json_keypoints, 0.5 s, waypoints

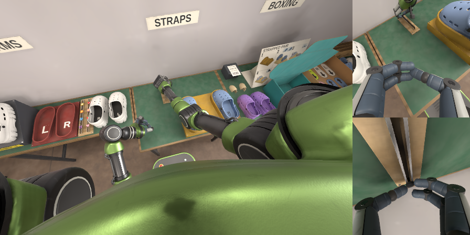R 751 -64 809, 58 21 -79, -1 97 25, 9, tips 0 -15 129, 12 14 131, -12 8 131. L 382 95 958, 60 -32 -73, -62 -76 -17, 0, tips 0 6 128, 12 -3 130, -12 -3 130. Base. Camera 90 -14 1620, 39 -10 -92, -25 -97 0
{"right": {"points": [681.5, -88.6, 903.1, 751.5, -77.6, 805.2, 751.3, -49.6, 812.4], "thumb": [0.0, -15.4, 129.4], "index": [11.5, 13.7, 130.9], "middle": [-11.5, 7.6, 130.8]}, "left": {"points": [310.2, 133.8, 1045.8, 375.7, 87.5, 955.9, 388.1, 102.8, 959.3], "thumb": [0.0, 6.0, 128.2], "index": [11.5, -3.0, 130.3], "middle": [-11.5, -2.8, 130.4]}, "base": [0.0, 0.0, 0.000]}

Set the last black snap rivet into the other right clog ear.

{"right": {"points": [681.5, -88.2, 909.9, 751.5, -75.9, 812.3, 751.3, -50.6, 818.9], "thumb": [0.0, -13.2, 128.5], "index": [11.5, 11.5, 130.0], "middle": [-11.5, 8.3, 129.8]}, "left": {"points": [310.5, 134.0, 1045.8, 375.9, 87.7, 955.9, 388.3, 103.0, 959.3], "thumb": [0.0, 6.4, 127.8], "index": [11.5, -2.8, 129.6], "middle": [-11.5, -2.8, 129.5]}, "base": [-0.1, 0.0, 0.000]}
